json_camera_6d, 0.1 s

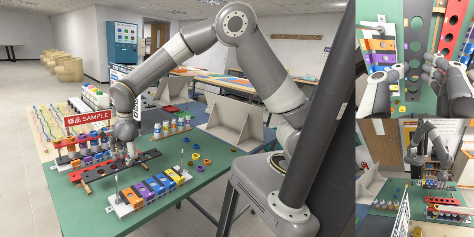R -210 160 748, -10 92 38, -65 -35 67, 33, tips 0 -26 176, 30 30 178, 0 30 178, -30 30 178. Base. Camera 1347, 8 -93 -37
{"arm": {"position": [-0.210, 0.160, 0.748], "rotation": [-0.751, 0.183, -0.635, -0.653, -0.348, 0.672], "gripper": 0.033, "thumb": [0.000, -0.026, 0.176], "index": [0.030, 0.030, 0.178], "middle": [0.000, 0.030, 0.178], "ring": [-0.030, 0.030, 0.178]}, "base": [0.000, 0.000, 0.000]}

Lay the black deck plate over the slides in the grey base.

{"arm": {"position": [-0.165, 0.129, 0.725], "rotation": [-0.752, 0.186, -0.633, -0.653, -0.343, 0.675], "gripper": 0.018, "thumb": [0.000, -0.001, 0.165], "index": [0.030, 0.016, 0.174], "middle": [0.000, 0.016, 0.174], "ring": [-0.030, 0.014, 0.174]}, "base": [0.000, 0.000, 0.000]}
